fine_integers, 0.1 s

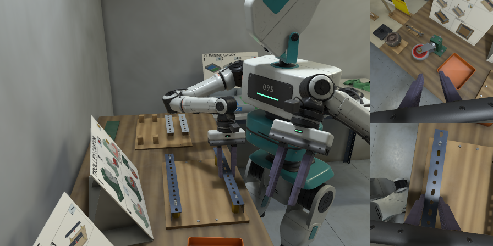R 321 -12 63, 10 18 -98, 87 -50 0, 35. L 504 364 270, 48 13 -87, 26 -97 0, 43. Base. Camera 1032 738 728, -52 -75 -41, -82 58 -2
32121,-1223,6273,-26154,-15167,-2743,3466,50419,36417,27019,-29458,-3853,-7919,4257,0,0,0

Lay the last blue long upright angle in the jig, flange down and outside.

32122,-1448,6374,-26150,-15158,-2729,2469,50426,36405,27016,-29456,-3853,-7922,4257,-10,-1,4
